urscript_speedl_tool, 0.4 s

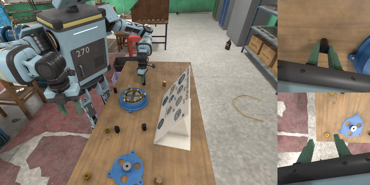R -297 430 444, 0 100 0, 99 0 10, 51. L -5 704 1052, 1 100 0, -37 0 -93, 21. Base. Camera 745, -4 62 79, 100 6 0

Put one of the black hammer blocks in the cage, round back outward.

speedl(in_tool([0.000, 0.000, 0.000, 0.00, 0.00, 0.00]), a=5) # right
rq_move(138) # right
speedl(in_tool([0.000, 0.000, -0.050, 0.00, 0.00, 0.00]), a=5) # left
rq_move(255) # left
set_base([0.000, 0.000, 0.000])
